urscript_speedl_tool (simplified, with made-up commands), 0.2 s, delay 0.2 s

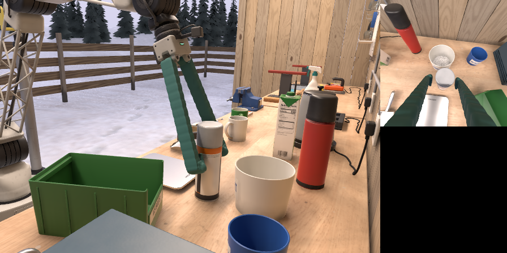R 53 273 665, 34 92 -20, -51 0 -86, 103. Camera 385, 1 28 96, 100 -3 0

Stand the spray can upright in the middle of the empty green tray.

speedl(in_tool([-0.003, 0.003, 0.000, 0.00, 0.00, 0.00]), a=5)
rq_move(182)
